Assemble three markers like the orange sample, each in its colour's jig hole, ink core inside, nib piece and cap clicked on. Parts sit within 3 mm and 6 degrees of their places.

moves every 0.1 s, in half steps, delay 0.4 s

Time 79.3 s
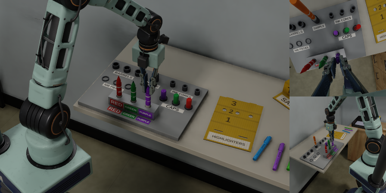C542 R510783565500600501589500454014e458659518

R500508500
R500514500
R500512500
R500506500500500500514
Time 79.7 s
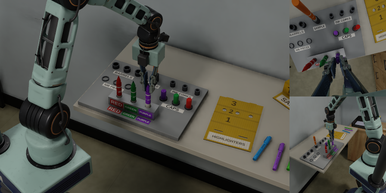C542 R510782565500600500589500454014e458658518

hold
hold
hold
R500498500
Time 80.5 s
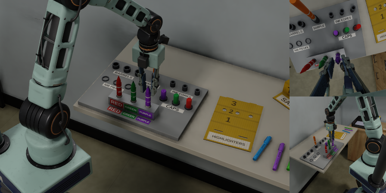C542 R510784565500600500589500454028e458659519

R521442503
R543464508
R571494514e533522537
R588520516
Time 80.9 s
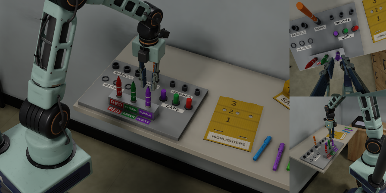C542 R510774565500600501589500454030e455657514

R590540518
R588552516
R582564516
R574572516
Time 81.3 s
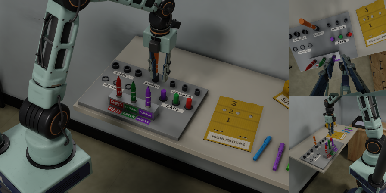C542 R524771568500600500589500455032e462661520

R559574513
R544572510
R524556505
R511536502
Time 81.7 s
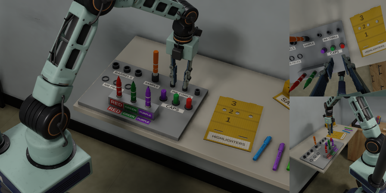C542 R541784572499600500589501454032e476672531

R502516501
R500506500
hold
hold
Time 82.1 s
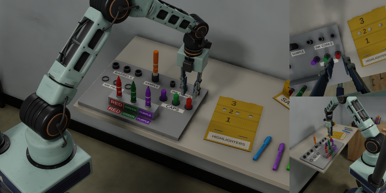C542 R548796573500600500589500454032e483680535

R500506500
R500514500
R500524500
R500530500
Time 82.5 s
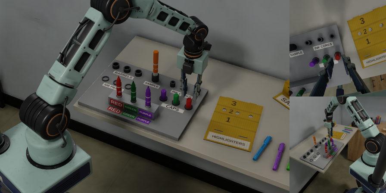C542 R548797573500600501589500454032e484680535

R500530500
R500528500
R500520500
R500510500
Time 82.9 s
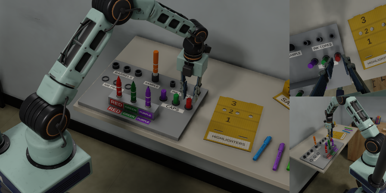C542 R548802573500600501589500454032e485682536

hold
hold
R500500500498500500476
hold
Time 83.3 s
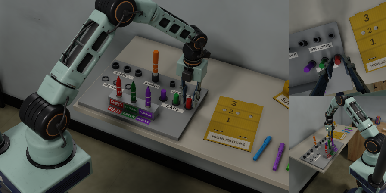C542 R548806573500600501589500454032e486684537

hold
R500500500
hold
hold
R500498500
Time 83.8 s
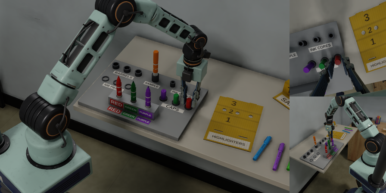C542 R548806573500600500589500454020e486684537

R500488500
R496472501
R484448502
R470430503
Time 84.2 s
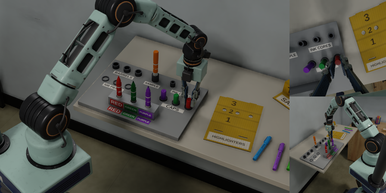C542 R548806573500600500589500454019e486684537

R448424504
R432426506
R420434508
R416440509
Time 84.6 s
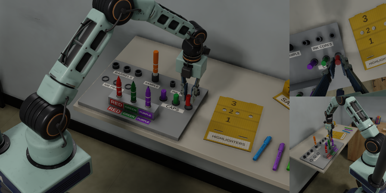C542 R546798573500600500589500454019e481678534

R412448508
R408452509500500502500
R404456510
R404462510
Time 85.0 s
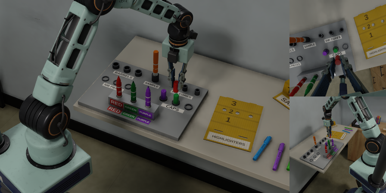C542 R530783575501600500589499455019e467666528

R402468511
R402472511
R406482510
R416494509
